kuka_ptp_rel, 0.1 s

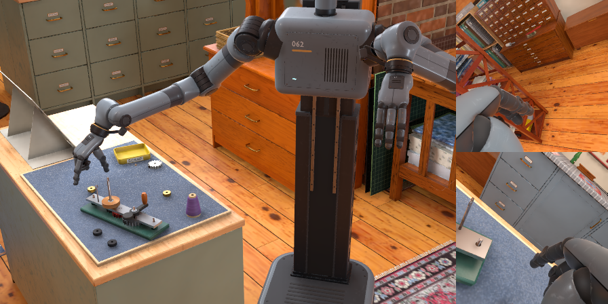R joints -25 40 32 87 44 -50 5, 323 -723 80, 0 0 -100, 80 -60 0, 70, tips 17 -12 122, 29 105 123, 6 45 78, -13 40 66. L joints 44 64 -19 128 59 -98 53, 564 218 442, 0 1 -100, -100 1 0, 96, tips 17 13 122, 29 -106 123, 6 -107 125, -18 -107 121. Torso joints 719. Base. Camera 1977 252 1094, -85 -26 -45, -27 96 -3

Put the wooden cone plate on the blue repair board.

R: GRIP(70.7)
